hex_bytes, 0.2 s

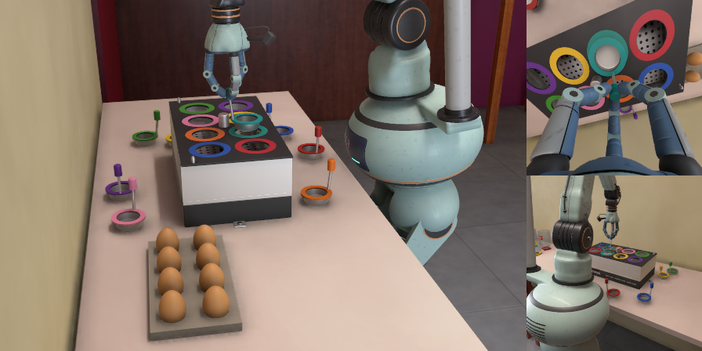R -77 417 1381, 2 100 -2, -61 -1 -79, 10, tips 0 -13 146, 12 7 146, -11 6 145. Base. Camera 655, 0 41 91, 100 1 0

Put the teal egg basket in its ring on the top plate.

7FF7F6889800800800FFF8008107F1800800800800800800800800800
